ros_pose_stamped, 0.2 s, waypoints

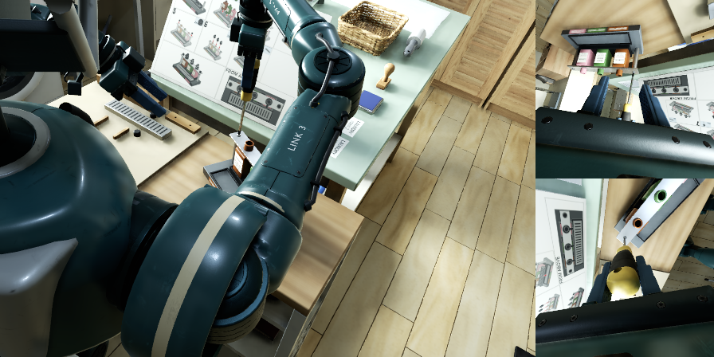R 575 -40 1070, 1 0 -100, -96 -28 -1, 33. L 452 96 1021, 36 -62 -70, 87 50 0, 45. Base. Camera -165 -300 1536, 71 16 -69, 37 -91 16
right_pose: {position: {x: 0.5750, y: -0.0398, z: 1.0704}, orientation: {x: -0.800, y: 0.599, z: -0.004, w: 0.002}}
right_gripper: {position: 0.0328}
left_pose: {position: {x: 0.4525, y: 0.0959, z: 1.0205}, orientation: {x: 0.463, y: 0.797, z: -0.195, w: 0.336}}
left_gripper: {position: 0.0455}
base: {forward: 0.0000, left: 0.0000, turn_left: 0.000}

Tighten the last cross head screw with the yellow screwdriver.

right_pose: {position: {x: 0.5768, y: -0.0387, z: 1.0654}, orientation: {x: -0.614, y: 0.789, z: -0.003, w: -0.004}}
right_gripper: {position: 0.0003}
left_pose: {position: {x: 0.4531, y: 0.0960, z: 1.0200}, orientation: {x: 0.462, y: 0.797, z: -0.195, w: 0.335}}
base: {forward: 0.0000, left: -0.0001, turn_left: 0.000}
